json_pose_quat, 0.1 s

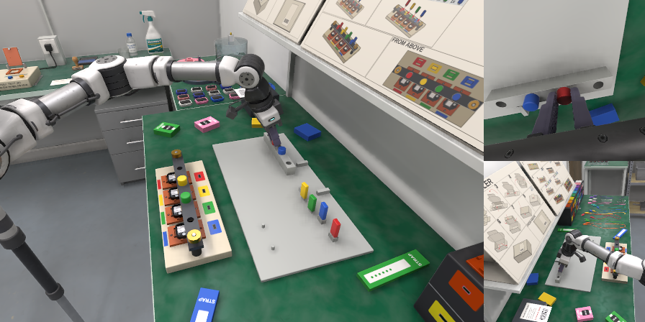R 901 96 51, 35 0 -94, 1 100 1, 20. Base. Camera 601 -566 506, 23 77 -59, 95 -30 -2
{"arm": {"position": [0.901, 0.096, 0.051], "rotation": [0.176, 0.006, 0.984, 0.002], "gripper": 0.020}, "base": [0.000, 0.000, 0.000]}

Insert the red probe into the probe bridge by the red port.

{"arm": {"position": [0.901, 0.096, 0.057], "gripper": 0.016}}
